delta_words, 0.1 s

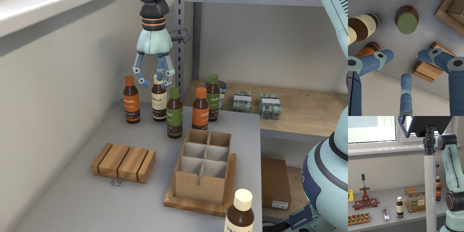R -53 349 738, 0 100 -1, -23 0 -97, 42, tips 0 -29 146, 25 15 146, -25 15 146. Base. Camera 1399, -1 54 84, 100 1 0

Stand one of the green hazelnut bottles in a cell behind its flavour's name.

R right 4 up 1 away 1 close 1t500500500i500500500m500500500 B500500500
